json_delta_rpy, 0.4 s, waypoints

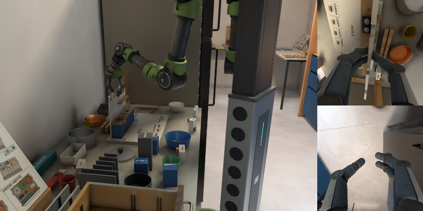R 172 -618 150, 0 0 -100, 88 48 0, 23, tips 0 -21 146, 12 20 147, -12 20 147. L 543 194 222, -8 -6 -100, 86 50 -10, 0, tips 0 9 144, 12 -7 147, -12 -8 146. Base. Camera -543 1169 640, 60 -73 -32, -77 -63 0

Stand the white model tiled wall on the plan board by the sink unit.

{"right": {"position": {"x": 0.1, "y": 0.0, "z": 0.0}, "thumb": {"thumb_x": 0.0, "thumb_y": -0.2, "thumb_z": 0.1}, "index": {"index_x": 0.0, "index_y": 0.3, "index_z": 0.1}, "middle": {"middle_x": 0.0, "middle_y": 0.2, "middle_z": 0.2}}, "left": {"position": {"x": 0.4, "y": -0.7, "z": -2.7}, "rotation": {"roll": 0.5, "pitch": 0.6, "yaw": 0.0}, "thumb": {"thumb_x": 0.0, "thumb_y": -21.0, "thumb_z": -11.0}, "index": {"index_x": 0.0, "index_y": 21.0, "index_z": -12.0}, "middle": {"middle_x": 0.0, "middle_y": 19.5, "middle_z": -10.0}}, "base": {"forward": 0.0, "left": 0.1, "turn_left": 0.0}}
